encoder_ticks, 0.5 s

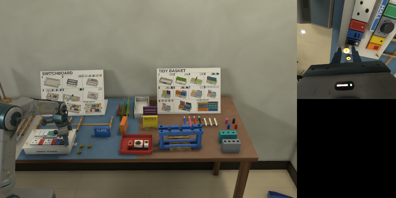R joints -65 17 11 107 -4 55 -122, 183 442 72, 1 0 -100, -35 94 0, 32. Torso joints 320. Base. Camera 727 -670 1064, -6 84 -54, 100 6 -2
1304,2246,2173,3270,1998,2677,659,32,320,0,0,2048

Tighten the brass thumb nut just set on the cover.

1254,2244,2110,3268,2026,2679,973,0,319,0,0,2048
